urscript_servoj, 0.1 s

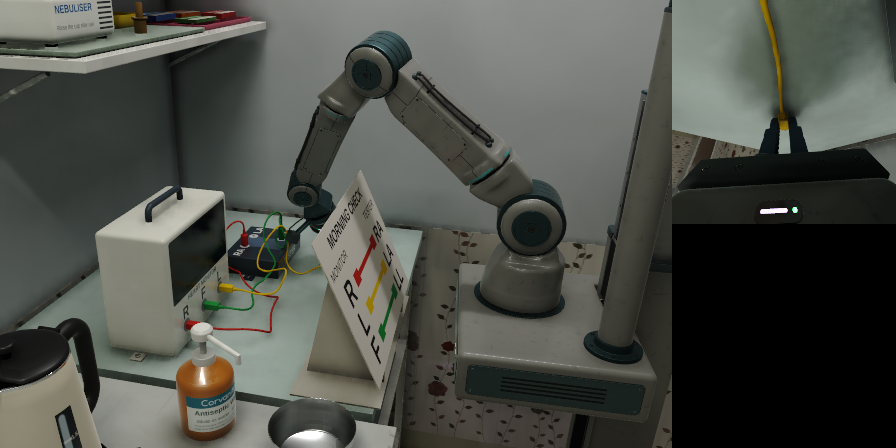R joints 4 44 -21 110 -25 43 131, 432 -253 21, -36 -41 -84, 75 -66 0, 13. Torso joints 452. Base. Camera 217 1084 645, 16 -91 -38, -98 -19 2
servoj([0.0627, 0.7660, -0.3584, 1.9220, -0.4281, 0.7534, 2.2848])
rq_move(226)
set_torso([0.452])
set_base([0.000, 0.000, 0.0000])

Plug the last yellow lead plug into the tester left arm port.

servoj([0.1080, 0.6748, -0.3352, 1.9317, -0.3975, 0.7824, 2.2059])
rq_move(255)
